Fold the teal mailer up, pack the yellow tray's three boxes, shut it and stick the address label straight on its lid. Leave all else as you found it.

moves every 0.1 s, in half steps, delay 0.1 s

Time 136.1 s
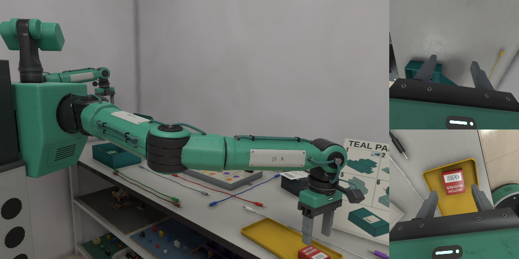C511 R578600412499600500416499446067e486541404 L359554686505600506571492570068e288514621

hold
R498498500
hold
R498498500500500500503e504492504
R496516500
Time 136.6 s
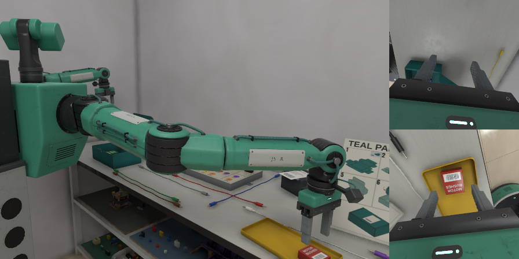C511 R578600412499600500416499446067e486540404 L359554686505600506571492570068e288513621

R496542500
R496554500
R498548502500500500497
R498530500
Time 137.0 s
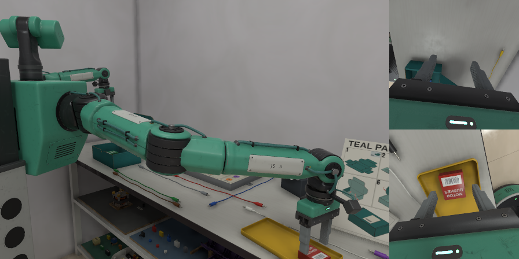C511 R578608412499600500416499446070e486542405 L359554686505600506571492570068e287513621

R498510500500502498497
R496500500
R496498498500500500497
hold
